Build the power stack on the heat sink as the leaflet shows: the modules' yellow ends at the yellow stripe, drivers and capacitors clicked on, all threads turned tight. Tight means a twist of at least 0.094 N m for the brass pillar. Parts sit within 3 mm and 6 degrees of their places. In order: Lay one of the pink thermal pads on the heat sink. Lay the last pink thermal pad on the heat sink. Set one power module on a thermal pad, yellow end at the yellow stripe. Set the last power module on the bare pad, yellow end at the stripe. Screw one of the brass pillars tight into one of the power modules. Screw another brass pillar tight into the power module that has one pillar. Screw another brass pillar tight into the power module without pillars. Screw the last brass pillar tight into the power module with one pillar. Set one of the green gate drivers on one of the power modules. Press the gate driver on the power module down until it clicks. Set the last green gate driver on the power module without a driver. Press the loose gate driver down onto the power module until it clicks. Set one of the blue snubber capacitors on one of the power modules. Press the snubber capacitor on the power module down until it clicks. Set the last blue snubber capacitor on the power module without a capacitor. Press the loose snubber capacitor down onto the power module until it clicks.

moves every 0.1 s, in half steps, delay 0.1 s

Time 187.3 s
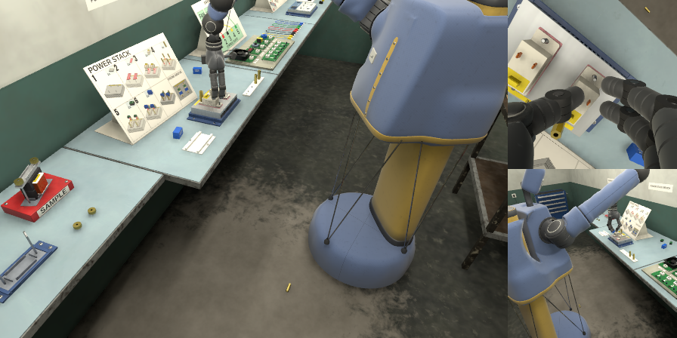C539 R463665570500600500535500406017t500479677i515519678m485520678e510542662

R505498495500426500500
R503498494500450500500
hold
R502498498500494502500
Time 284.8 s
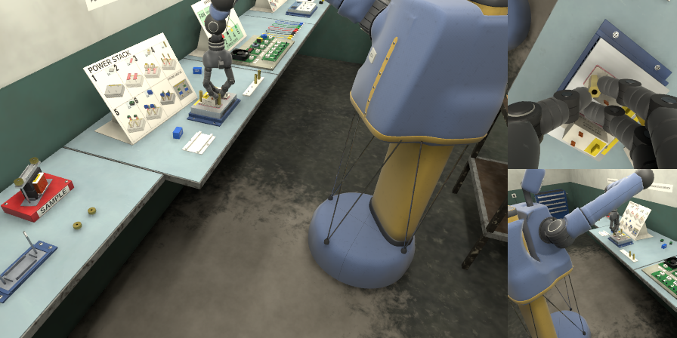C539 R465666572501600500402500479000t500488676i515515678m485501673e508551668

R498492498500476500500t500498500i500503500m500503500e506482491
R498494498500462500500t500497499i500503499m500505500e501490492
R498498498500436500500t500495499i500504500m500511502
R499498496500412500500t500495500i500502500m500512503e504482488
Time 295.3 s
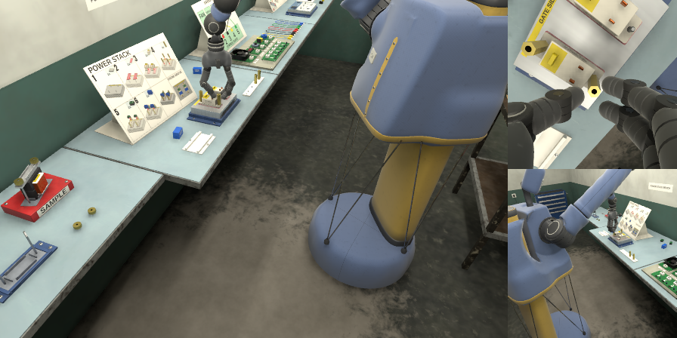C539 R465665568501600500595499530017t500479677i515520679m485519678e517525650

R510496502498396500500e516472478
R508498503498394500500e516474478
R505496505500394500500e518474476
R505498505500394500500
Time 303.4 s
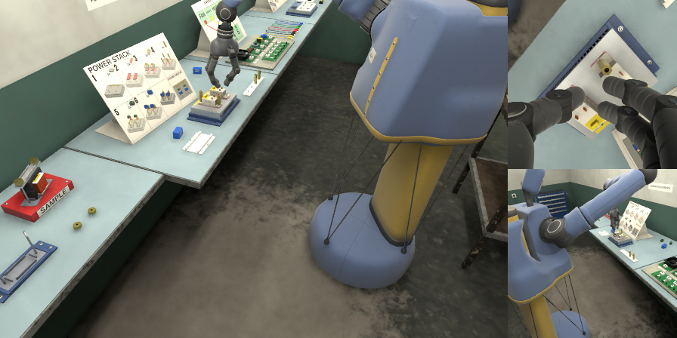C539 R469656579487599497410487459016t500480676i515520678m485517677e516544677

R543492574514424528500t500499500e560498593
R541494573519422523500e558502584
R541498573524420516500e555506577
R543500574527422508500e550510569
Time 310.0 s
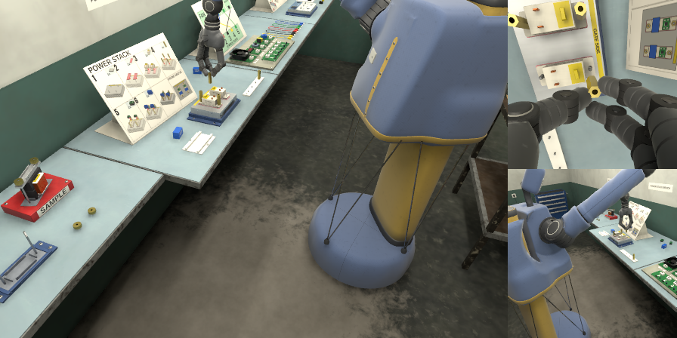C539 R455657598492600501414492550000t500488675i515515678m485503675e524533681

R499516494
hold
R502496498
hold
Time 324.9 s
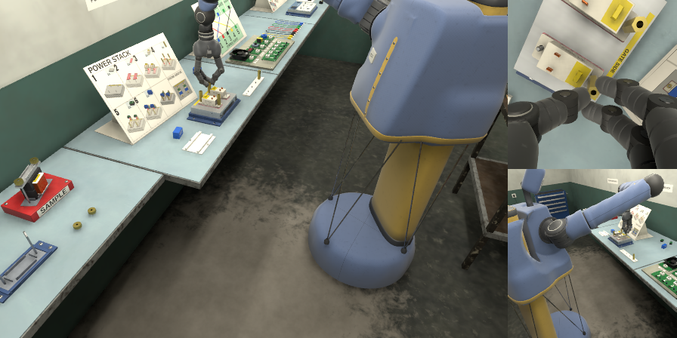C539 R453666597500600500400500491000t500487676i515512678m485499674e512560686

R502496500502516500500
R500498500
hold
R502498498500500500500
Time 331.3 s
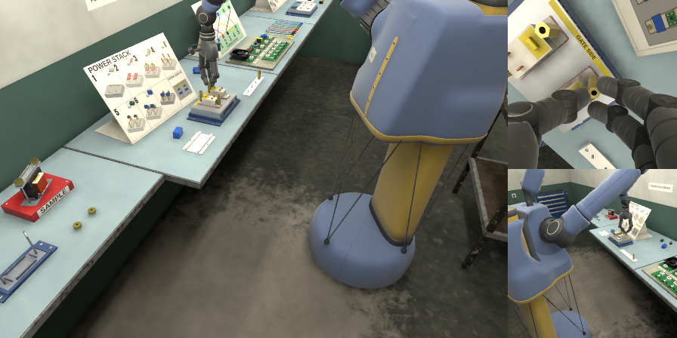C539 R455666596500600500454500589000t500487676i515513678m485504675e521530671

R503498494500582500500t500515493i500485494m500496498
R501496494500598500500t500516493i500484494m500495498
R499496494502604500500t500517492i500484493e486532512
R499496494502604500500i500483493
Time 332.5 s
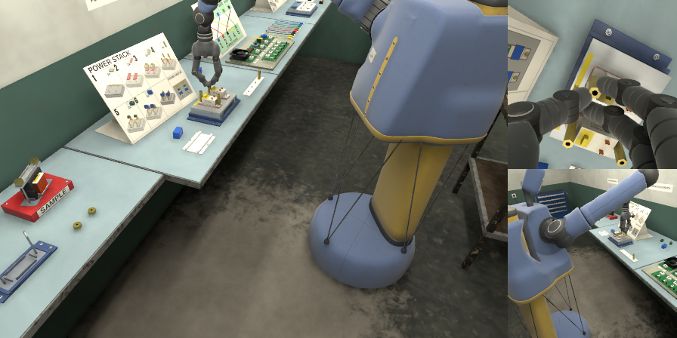C539 R452666594501600500600499494000t500488676i515513678m485500674e514547678

R496496501500604500500
R498496502502604502500
R497496504502604500500e494526511
R499496504500604500500
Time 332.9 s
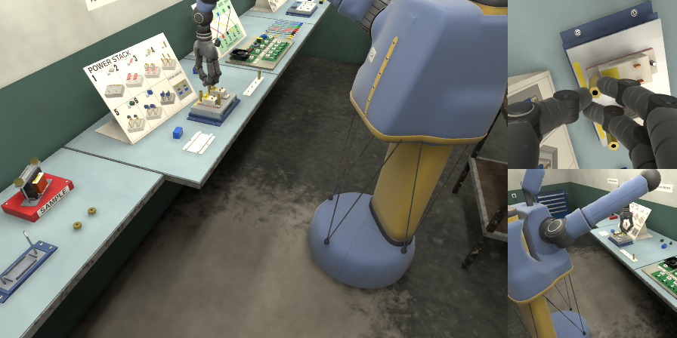C539 R452666595500600500569500427000t500488676i515514678m485500674e513553681

R499496504500604500500i500481492e496524512
R501496504502602500500
R502496502502600500500
R502496502502602500500e494524509
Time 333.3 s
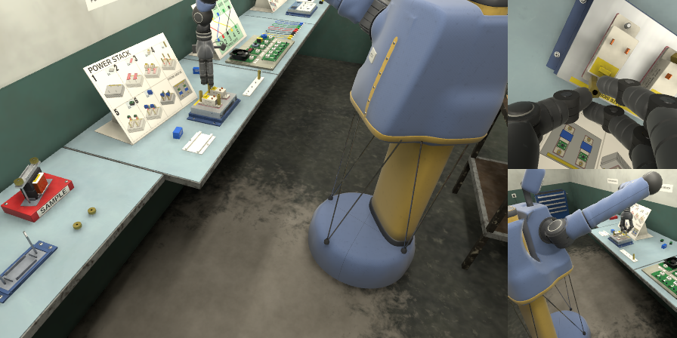C539 R451666596500600500511500401000t500488676i515514679m485500674e512557683

R504496503502602500500
R504496503502598500500e498518510
R504496503500594502500
R504496501500592502500e504494503
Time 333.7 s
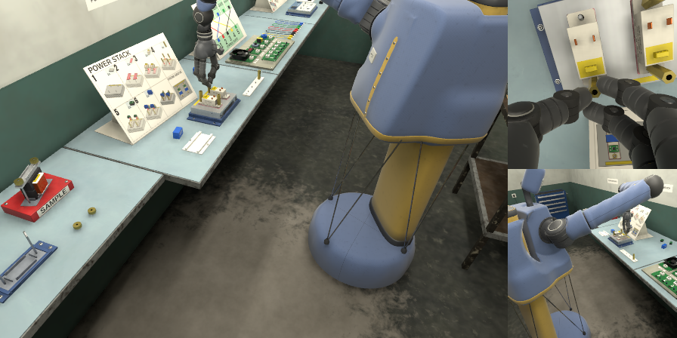C539 R452666597501600500442500418000t500488676i515514678m485500674e511561685

R504496501502592500500e505482497
R504496499502592500500
R504496499500582500500e502496500
R504496499500564500500e507470491
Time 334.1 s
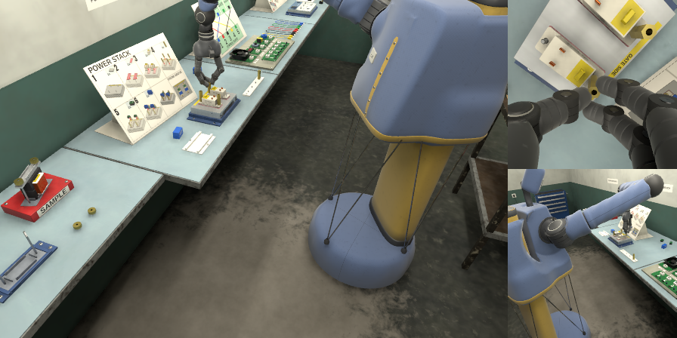C539 R453666597500600500402500479000t500488676i515513678m485500674e512560686

R502496498500540500500e508466489
hold
R500496500
hold
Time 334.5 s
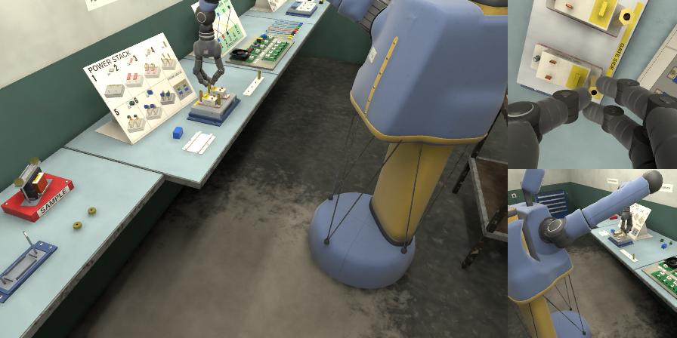C539 R454666597500600500400500503000t500487676i515513678m485500674e514555685

Rt500515493i500484493
Rt500507497i500493497m500499499e501492494
R500494500502494500500t500499500i500501500m500501500
R500494500502490500500t500499500i500502500m500502500e504480490
R500494500500490500500t500498500i500503500m500503501e506478491
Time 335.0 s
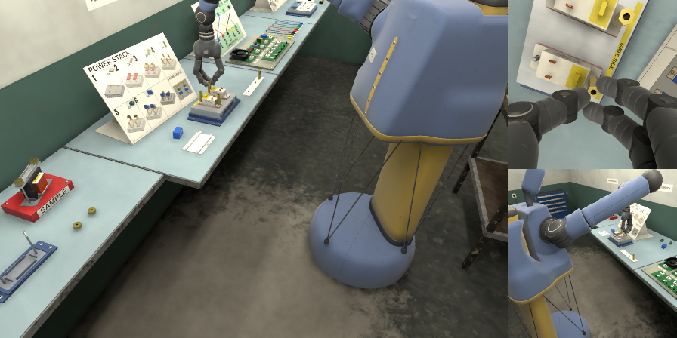C539 R453666597500600500400500501000t500486676i515513678m485500674e514554684

R502494498500480500500t500497500i500504500m500505501e505480493
R502494498500466500500t500495500i500505500m500512502
R500496498500442500500i500503500m500513503
R496498497500418500500t500498500m500511503e502484488
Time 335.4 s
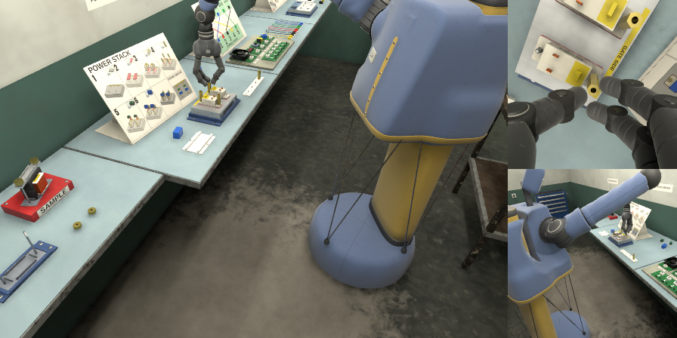C539 R453665598500600500401500487008t500482676i515518678m485506675e515549682

R497498495500406500500m500507502
R497496495500406500500m500504501e499494492
R497496495500408500500
R499498496500408500500
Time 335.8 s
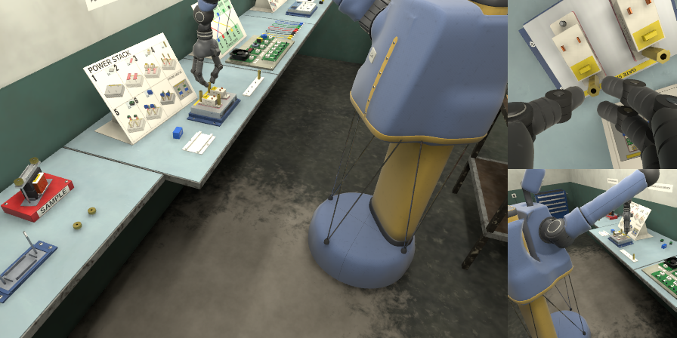C539 R452665597500600500428500431016t500480677i515519678m485517678e516546680

R499496494500404500500m500501500e502480484
R499496492498400500500
R500496490498396502500e505474481
R501496492500394502500e505474479
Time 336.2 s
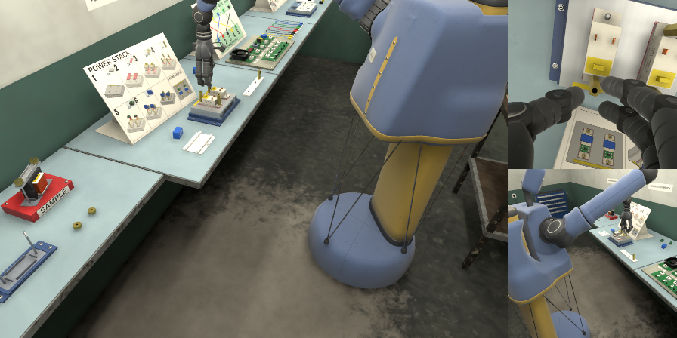C539 R451665596501600500488500401017t500480677i515519678m485518678e516542677

R505496493500396500500e506474477
R505496493500394500500e504476476
R505498493500394500500e505474479
R505496493500394500500e506474477
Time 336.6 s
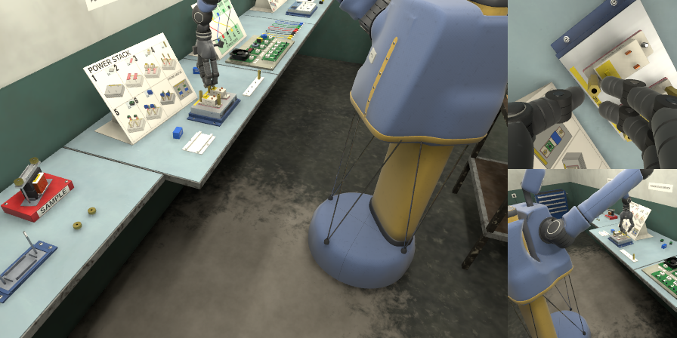C539 R451665595500600500560500420017t500480677i515519678m485519678e518536672

R507496493500396500500e508474477
R509496493498394500500e509474479
R509496497498396502500e509474479
R508498499500394502500e510474477
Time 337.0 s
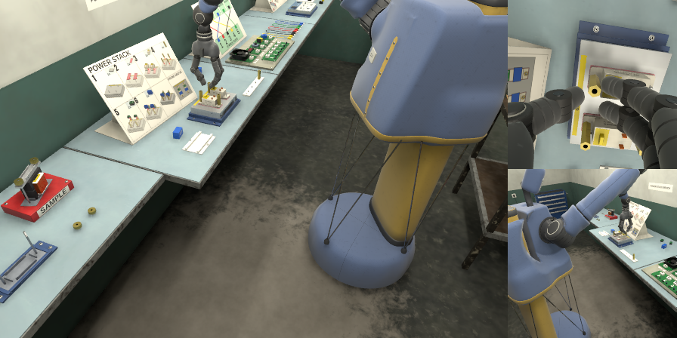C539 R452665594501600500599499484017t500480677i515519678m485519678e520530667

R508496499500394500500e510474475
R510498500500396500500e510474473
R508496501498396500500e512472476
R508496503498396500500e509478479
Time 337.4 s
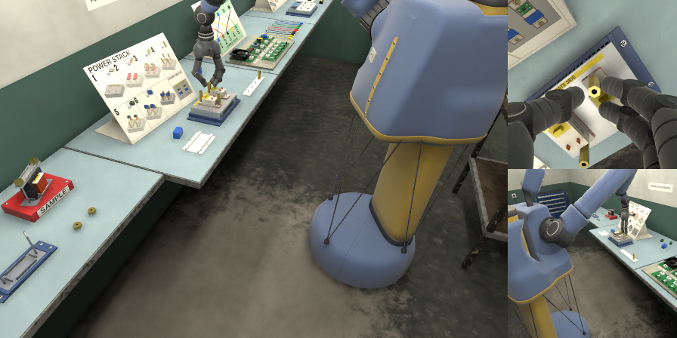C539 R454665594500600500583500556017t500480677i515519678m485519678e523523662

R508496503500398500500e504492490
R506498503500402502500e500502502
R503498505500404500500e499506508
R503498505500404500500e497506508
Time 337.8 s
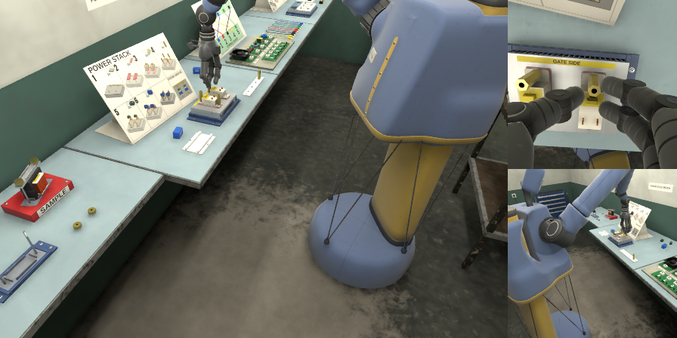C539 R455665595500600500524500597017t500480677i515519678m485519678e525519659

R503498505500404500500e497508508
R501498504500408500500e494510511
R502498502500424500500e488524522
R502498500500446500500e485530528
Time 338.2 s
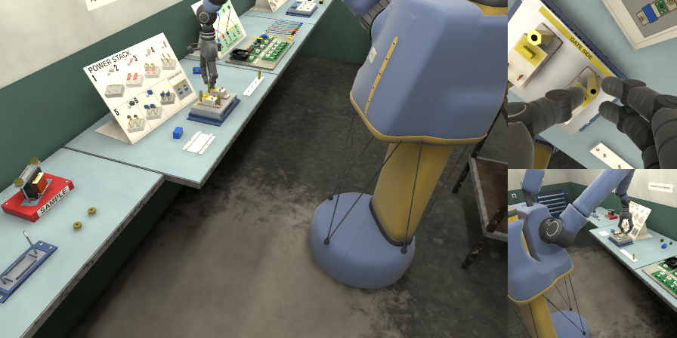C539 R455665596500600500457500590017t500480677i515519678m485519678e525520661

R502498500500472500500
hold
hold
R503496496500500500500
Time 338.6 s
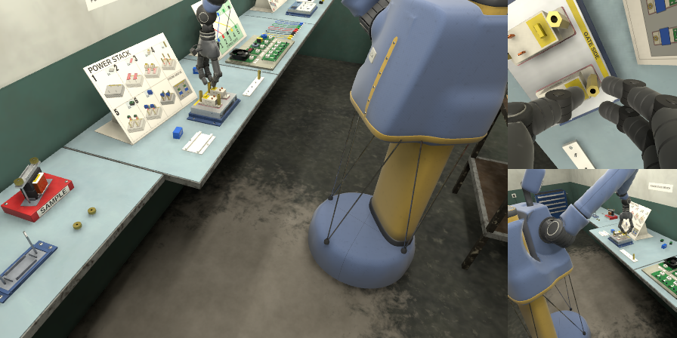C539 R455665597500600500436500577017t500480677i515519678m485519678e524523665

hold
Rt500505500i500494499m500496500
R502498498500504500500e492518511
R502498498500508500500t500505500m500496500e489526519
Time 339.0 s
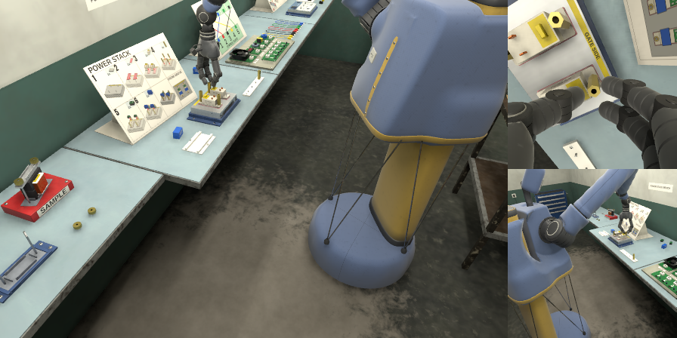C539 R455665596500600500436500576015t500481677i515518678m485518678e524523665

R502498498500508500500t500505500i500501500m500496500e487528520
R502498498500508500500t500505500i500501500m500496500e487526518
R503498496500510500500t500499500m500496500e487528516
R502500498500512500500m500496500e488528514
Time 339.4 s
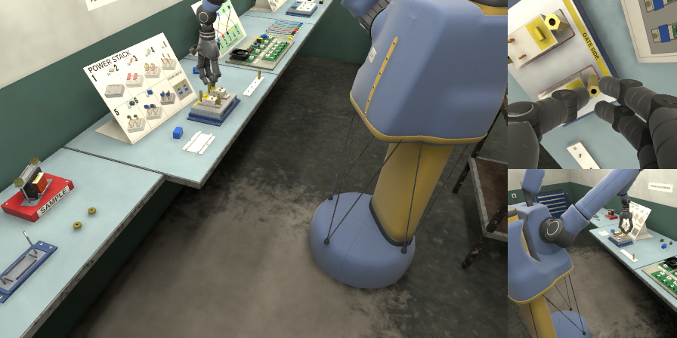C539 R455665596500600500440500580006t500486677i515516678m485513678e522527669

R500500498502514500500m500496500
R500498498502518500500t500502500i500499500m500500499
R503500496500522500500t500510497i500494498m500496498
R503500496500534500500t500516493i500488496m500491496
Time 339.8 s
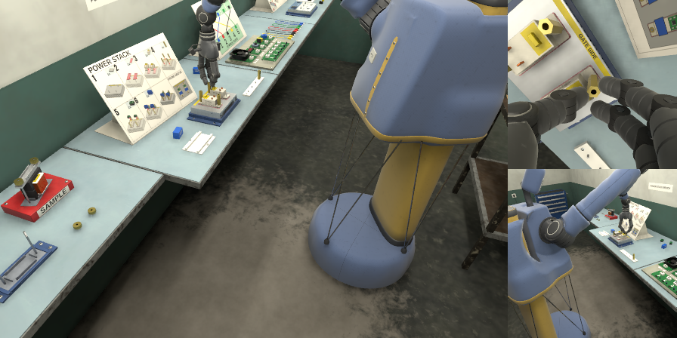C539 R455666596500600500448500586005t500485677i515516678m485509678e521530670

R503498496500562500500t500519491i500486494m500488495
R501498494502588500500
R499498494502600500500i500485494
R499498494502604500500e486530512
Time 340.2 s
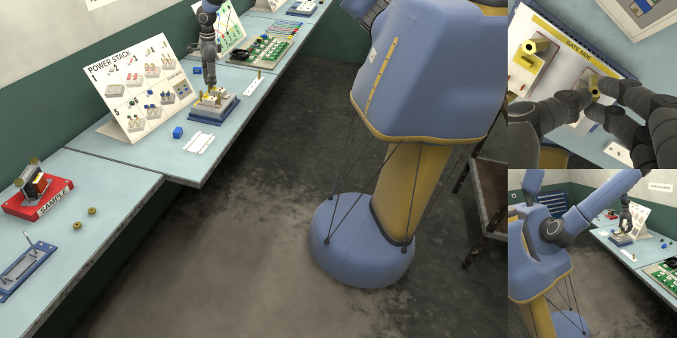C539 R455666595501600500478501598000t500489676i515514677m485501674e519534673

R497496493500606502500
R497498495502606500500
R496498497500606500500e486532510
R496496497500606500500
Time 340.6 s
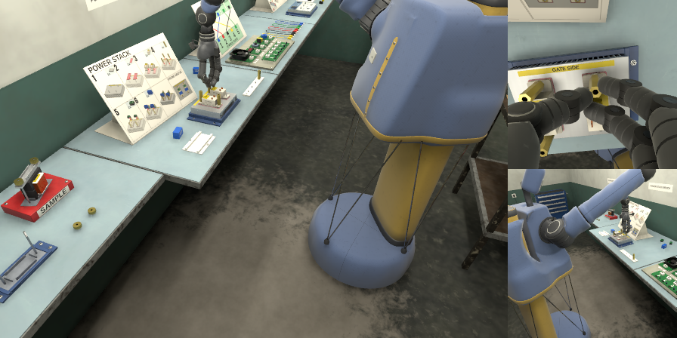C539 R454666594500600500558500581000t500489676i515515678m485501674e517541676

R496496499502606500500
R496498499502606500500e487532508
R496498499502606500500
R498496502500606500500e490528511
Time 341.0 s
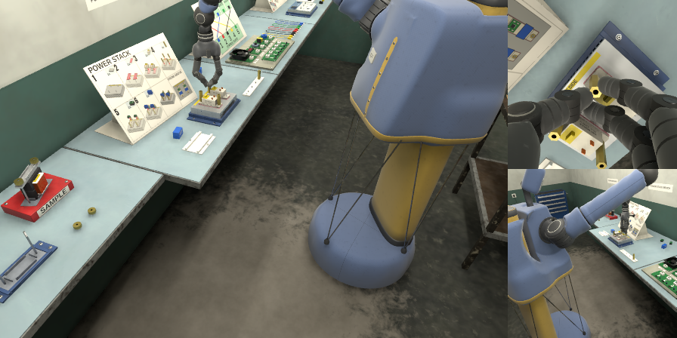C539 R453666594500600500596500529000t500489676i515515678m485501674e515546678

R498498502500604500500
R498496502502604500500
R497496504502606500500e491528509
R500498502500606500500
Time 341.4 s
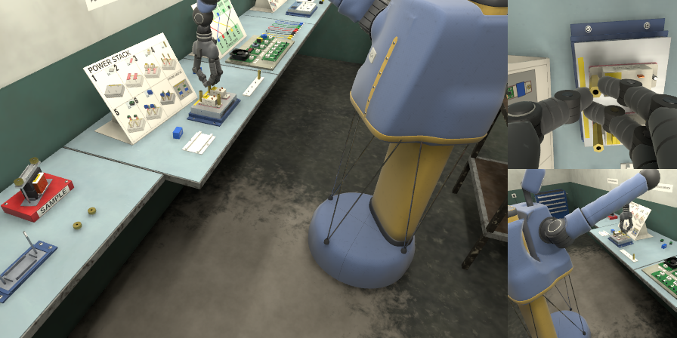C539 R452666594500600500589500455000t500489676i515515678m485501674e513551680

R500496502500604500500e494526511
R501496504502602500500
R502496502502602500500e495522507
R502496502500600500500
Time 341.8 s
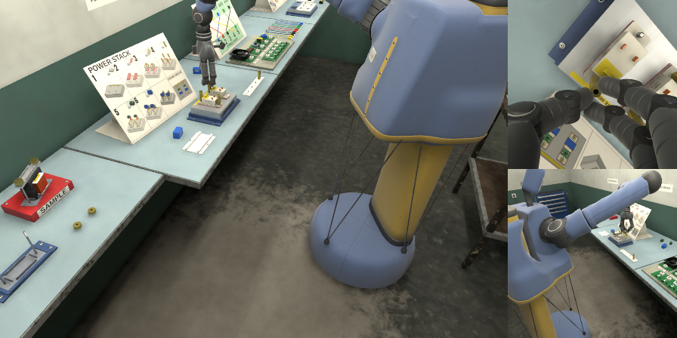C539 R451666596500600500525500403000t500489676i515515678m485501674e512556683

R504496503500600500500
R504496501502600500500i500483493e496522510
R504496501502596500500
R504496499502594500500e497514506
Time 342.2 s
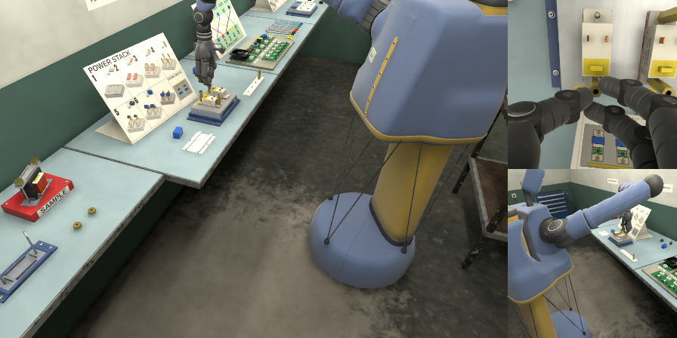C539 R452666597500600500455500411000t500489676i515515678m485501674e512561685

R504496499500594500500e504490501
R504496499500592502500e506486501
R506496499502590502500e502498502
R504498499500578500500e502492498
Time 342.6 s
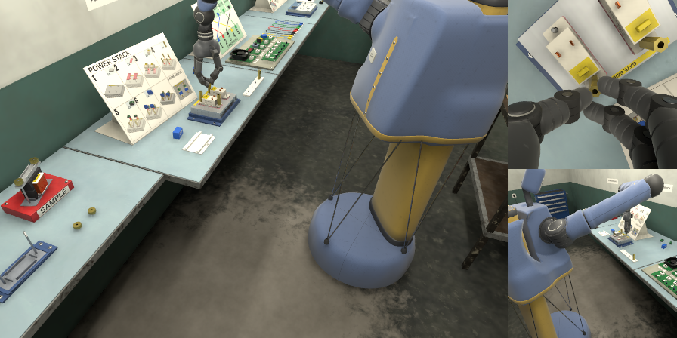C539 R453666597500600500409500459000t500489676i515514678m485501674e512560686

R503498496500560500500e506472489
R501496496500534500500e507472491
R500496498500514500500
hold
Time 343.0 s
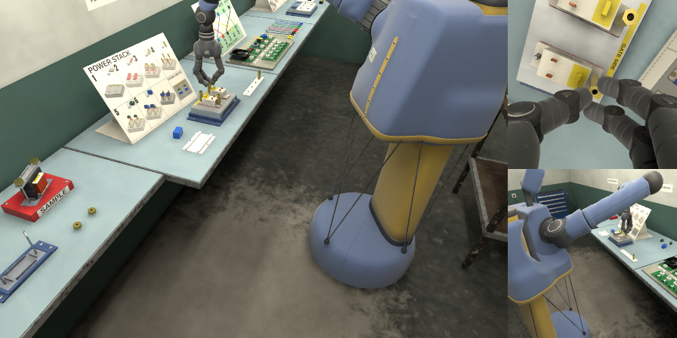C539 R454666597500600500400500501000t500489676i515514677m485501674e513556685

hold
R498496498500496502500t500514494i500488495e501490494
R498494498500492502500t500505498i500495498m500499499e504480490
R498492498500490500500t500499500i500501500m500501500e504478488
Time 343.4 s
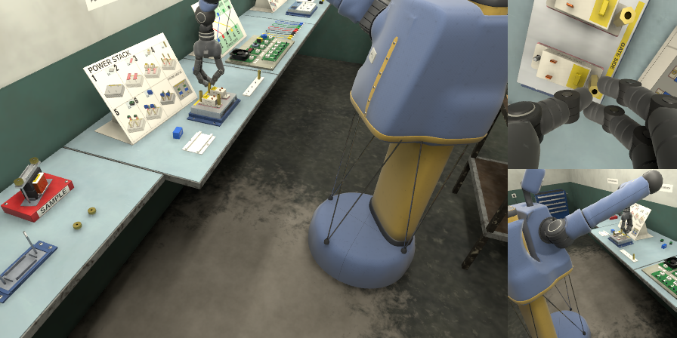C539 R454666597500600500400500502000t500488676i515514677m485501674e514555684

R498492498500488500500t500498500i500502500m500502500e504480488
R498492498500476500500t500498499i500503500m500504500e504484490
R500492498500460502500t500498499i500504500m500505500e503488492
R498496498500434502500t500496499i500504500m500512502e502488490
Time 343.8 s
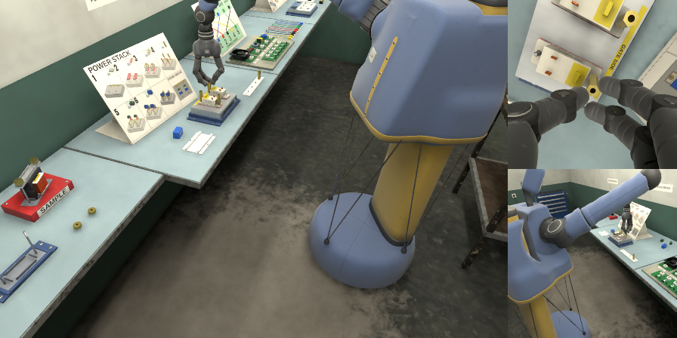C539 R453665597500600500400500492002t500484677i515516678m485502674e515550682

R498498498500412500500t500495500i500501500m500512503
R497496495500404500500m500511503
R497496495500408500500
R497496495500408500500m500504502
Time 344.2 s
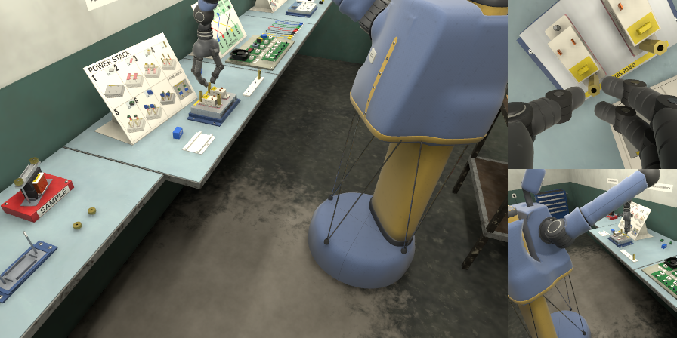C539 R452665597500600500420500440015t500480676i515519678m485515676e516546680

R499498496500406500500m500502501
R499498492500402500500i500500501
R499496492500398502500e503478482
R501496492500396502500e505472481
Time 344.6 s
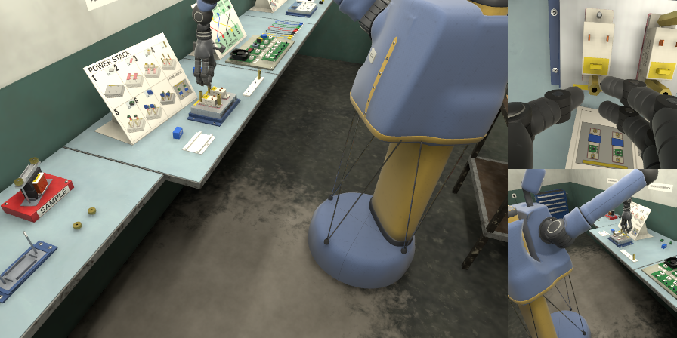C539 R451665596500600500476500403017t500479676i515519678m485519678e516544678

R503496492498394500500e505474479
R506498491500396500500e503478478
R503496492500396500500e505476479
R505496493500394500500e505474479
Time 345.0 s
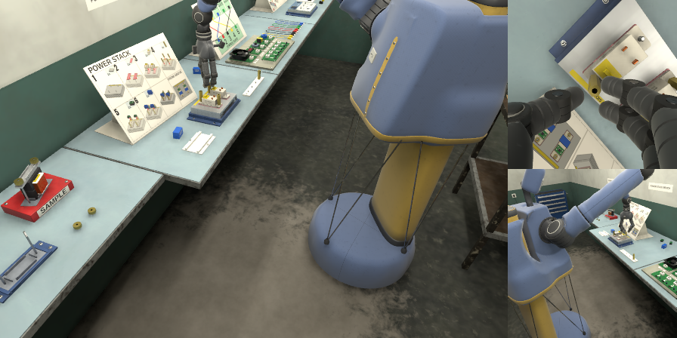C539 R451665595500600500549500413017t500479676i515519679m485519678e517537673

R507496493500396500500e507474479
R509498495500396500500e509474479
R509498495498396500500e509474479
R507496495498394500500e510474477
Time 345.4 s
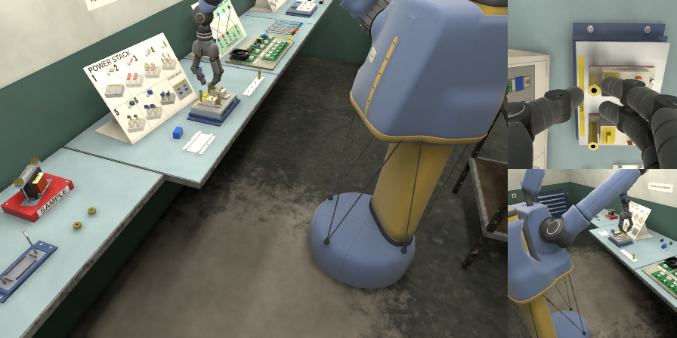C539 R452665594500600500596500470017t500479676i515519679m485519678e519531668

R509496497500394502500
R508496499500394502500e512474478
R510496502500394500500e512472474
R508496501500396500500e510472473
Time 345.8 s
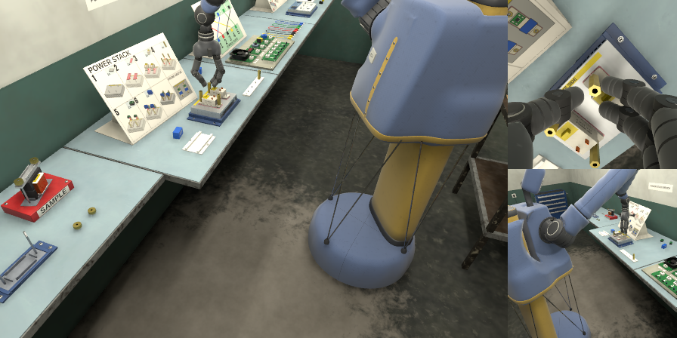C539 R453665594500600500589500545017t500479676i515519679m485519678e522524663

R508498503498398500500e507482483
R506496503498400500500e503494494
R505498505500402500500e499504504
R505498505500404500500e497508508
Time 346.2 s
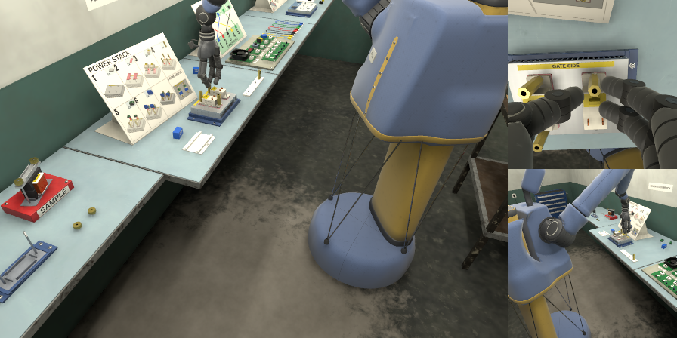C539 R454665594500600500535500594017t500479676i515519679m485519678e525519659

R503498505500404500500e497508508
R501498504500404500500e495508505
R501496504500414500500e492514513
R502498502500430500500e488526526
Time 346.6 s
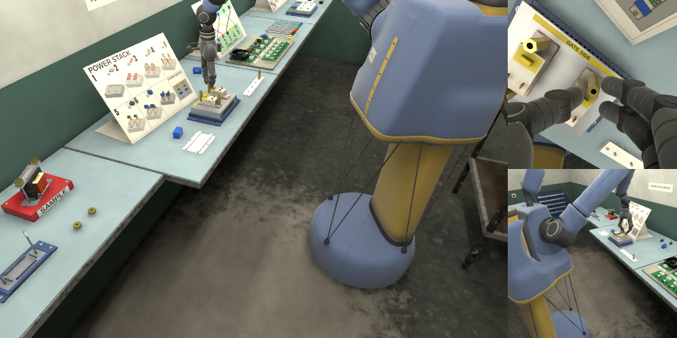C539 R455665596500600500467500594017t500479676i515519679m485519678e525519661

R502498500500454500500e486530526
R500498500500478500500
hold
hold
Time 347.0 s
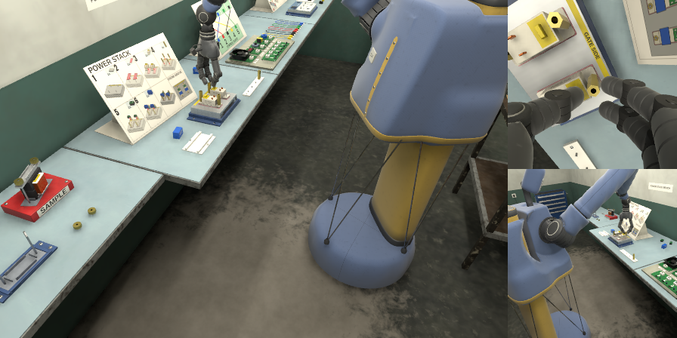C539 R454665597500600500436500576017t500479676i515519679m485519678e524523665

hold
R502496498500504500500t500504500i500494499m500495500e493514509
R502498498500508500500e489522517
R502500498500508500500i500494500m500495500e489526520
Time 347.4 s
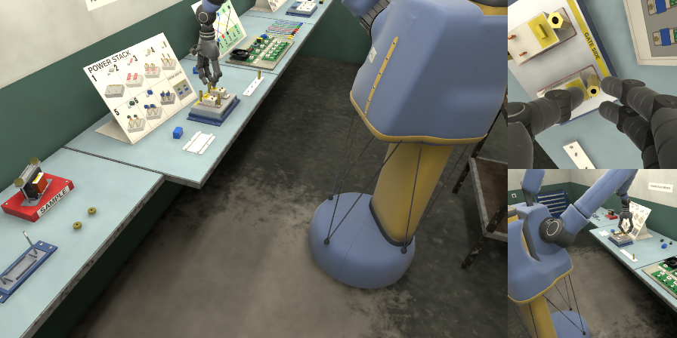C539 R455665596500600500436500576017t500479676i515518678m485519678e523524665

R502498498500508500500t500504500i500501500m500495500e489526519
R503498496500510500500i500501500m500495500e489528519
R505500497500512500500t500504501m500495500e487528516
R502500498500514500500t500499500i500499500m500498500
